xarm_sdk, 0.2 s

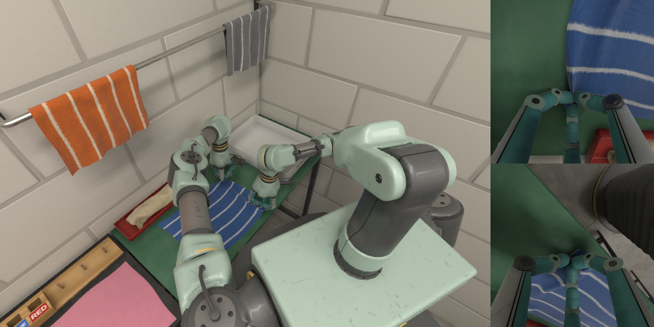R 430 -61 834, 5 10 -99, -68 73 4, 4, tips 0 -14 141, 7 4 139, -7 4 139. L 607 21 836, -10 4 -99, -91 40 11, 1, tips 0 9 143, 7 -3 142, -7 -4 142. Base. Camera -64 210 1625, 64 -27 -72, -42 -91 -3
right.set_servo_cartesian([429.8, -60.9, 833.6, 177.8, 5.9, -137.1])
right.set_gripper_position(23)
right.move_thumb(0.0, -13.6, 140.8)
right.move_index(6.9, 4.3, 138.8)
right.move_middle(-7.0, 3.9, 138.8)
left.set_servo_cartesian([606.9, 21.4, 835.5, 174.0, 0.0, -113.5])
left.set_gripper_position(3)
left.move_thumb(0.0, 9.2, 143.5)
left.move_index(6.7, -3.5, 142.3)
left.move_middle(-6.9, -4.1, 142.4)
base.move(0.0, 0.0, 0.0)

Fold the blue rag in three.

right.set_servo_cartesian([429.5, -60.8, 834.0, 177.8, 5.9, -137.1])
right.set_gripper_position(207)
right.move_thumb(0.0, -25.8, 146.8)
right.move_index(22.1, 12.5, 146.4)
right.move_middle(-22.6, 13.3, 146.6)
left.set_servo_cartesian([607.0, 21.6, 835.7, 174.0, 0.1, -113.4])
left.set_gripper_position(159)
left.move_thumb(0.0, -14.6, 127.0)
left.move_index(-21.5, 12.1, 116.6)
left.move_middle(21.6, 12.0, 116.6)
base.move(0.0, -0.1, 0.0)
